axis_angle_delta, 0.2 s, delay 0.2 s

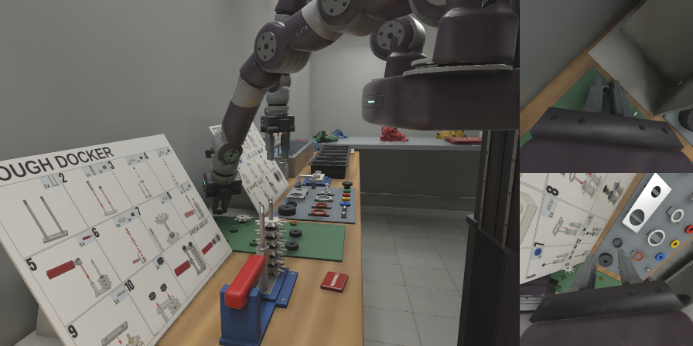R 366 -351 167, 1 -1 -100, -80 -60 0, 41. L 519 -208 38, 26 -47 -84, -88 -48 0, 18. Base. Camera 246 719 326, 16 -97 -19, -99 -16 -2

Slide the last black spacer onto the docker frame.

right position: 0.0 0.0 0.0
left position: -2.2 3.7 6.7; rotation: 0.20 0.18 -0.96 1.4; gripper: 1.0
base: 0.0 0.0 0.0
